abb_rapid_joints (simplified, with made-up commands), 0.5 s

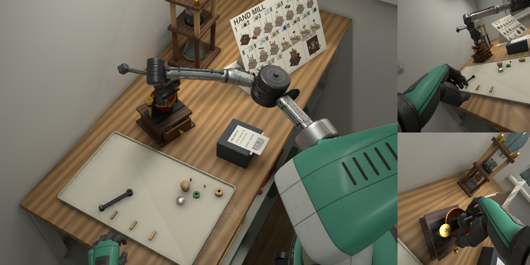R joints 115 48 -90 70 57 -110 99, 616 -430 1006, 2 0 -100, 5 -100 0, 27, tips 16 18 107, 16 76 108, 6 44 74, -10 40 64, -21 38 59. L joints 67 48 -43 94 115 -57 -35, 564 85 968, 1 -55 -83, -41 76 -51, 16, tips 15 -32 124, 21 -62 125, 4 -62 125, -13 -63 122, -28 -65 109. Torso joints 175. Base. Camera 256 473 2004, 16 -61 -78, -97 -25 -1
T_ROB_R: MoveAbsJ [114.7,48.4,-89.6,69.8,57.0,-109.6,98.8], v10, fine, tool0;
T_ROB_R: g_MoveTo 27.1;
T_ROB_R: Set_thumb [15.9,17.7,106.7];
T_ROB_R: Set_index [16.1,75.8,108.0];
T_ROB_R: Set_middle [6.0,43.8,73.8];
T_ROB_R: Set_ring [-9.6,40.2,64.0];
T_ROB_R: Set_little [-21.1,38.5,59.1];
T_ROB_L: MoveAbsJ [66.7,48.0,-43.4,94.2,114.7,-57.0,-35.0], v10, fine, tool0;
T_ROB_L: g_MoveTo 15.6;
T_ROB_L: Set_thumb [15.3,-31.6,124.3];
T_ROB_L: Set_index [21.0,-62.3,125.0];
T_ROB_L: Set_middle [3.8,-62.1,125.3];
T_ROB_L: Set_ring [-12.6,-62.6,121.6];
T_ROB_L: Set_little [-27.8,-65.0,109.2];
Set_torso [174.7];
Set_base [0.0,0.0,0.0];

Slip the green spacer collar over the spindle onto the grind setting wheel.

T_ROB_R: MoveAbsJ [118.8,46.5,-87.8,68.1,56.6,-114.7,95.5], v100, fine, tool0;
T_ROB_R: g_MoveTo 24.3;
T_ROB_R: Set_thumb [16.9,20.7,106.7];
T_ROB_R: Set_index [17.1,72.8,108.0];
T_ROB_R: Set_middle [6.0,43.8,73.9];
T_ROB_R: Set_ring [-9.6,40.2,65.9];
T_ROB_R: Set_little [-20.7,38.8,60.0];
T_ROB_L: MoveAbsJ [66.6,48.0,-43.3,94.2,114.8,-57.0,-35.1], v10, fine, tool0;
T_ROB_L: g_MoveTo 15.7;
T_ROB_L: Set_thumb [15.4,-31.4,124.3];
T_ROB_L: Set_index [21.0,-62.4,124.8];
T_ROB_L: Set_middle [3.9,-62.6,125.0];
T_ROB_L: Set_ring [-12.6,-63.1,121.7];
T_ROB_L: Set_little [-27.8,-64.2,109.2];
